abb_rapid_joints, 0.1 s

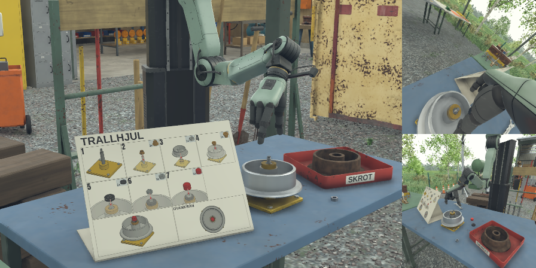R joints -25 12 101 -36 -100 64, 585 106 204, 1 0 -100, 64 -77 0, 72, tips 19 -8 148, 19 115 150, 8 53 90, -13 48 80. Torso joints 827. Base. Camera 2029 -529 614, -93 27 -25, 28 96 0
MoveAbsJ [-24.7,12.1,101.3,-36.3,-99.6,64.5], vmax, fine, tool0;
g_MoveTo 72.4;
Set_thumb [18.9,-7.5,148.3];
Set_index [19.4,115.1,150.1];
Set_middle [7.8,52.8,90.0];
Set_ring [-13.3,48.4,79.7];
Set_torso [827.5];
Set_base [0.0,0.0,0.0];

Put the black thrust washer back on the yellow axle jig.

MoveAbsJ [-29.7,9.0,104.4,-37.9,-102.5,68.0], vmax, fine, tool0;
g_MoveTo 59.8;
Set_thumb [19.0,0.9,149.2];
Set_index [19.4,105.0,150.1];
Set_middle [7.6,52.4,89.7];
Set_ring [-13.3,48.4,79.0];
